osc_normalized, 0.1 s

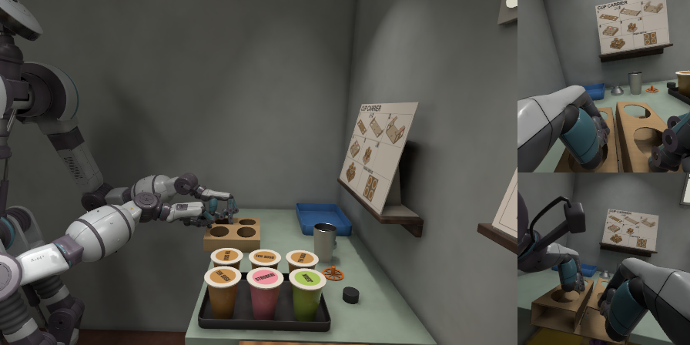R 637 91 880, 52 38 -77, 85 -17 49, 0, tips 30 54 100, 26 59 153, 8 54 93. L 719 168 868, 37 -38 -85, -93 -21 -32, 0, tips 30 -53 100, 26 -59 153, 8 -55 93. Base. Camera 764 -991 1335, 6 97 -22, 100 -6 2

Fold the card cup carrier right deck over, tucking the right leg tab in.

[0.000, 0.000, 0.000, 0.000, 0.000, 0.000, 1.00, 0.000, 0.000, 0.000, 0.000, 0.000, 0.000, 0.000, 0.000, 0.000, 0.000, 0.000, 0.000, 0.000, 0.000, 0.000, 1.00, 0.000, 0.000, 0.000, 0.000, -0.009, 0.004, 0.000, 0.000, 0.000, 0.000, 0.000, 0.000]
